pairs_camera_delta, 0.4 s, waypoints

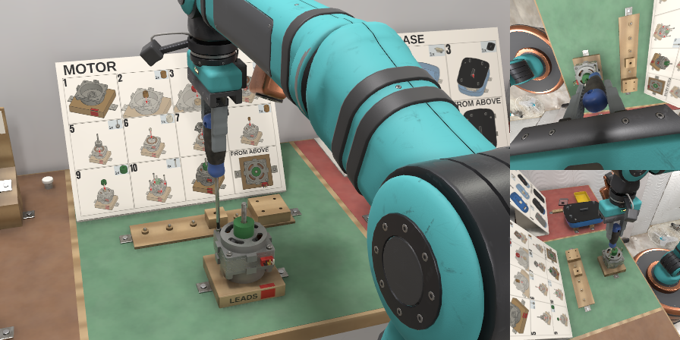R -60 -49 905, -2 87 49, -36 -46 81, 33. Camera 655, 2 -87 -49

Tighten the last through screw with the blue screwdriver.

position x=+2 y=-1 z=+5 rotation rx=-1.3 ry=+52.2 rz=+29.1 grip=-32
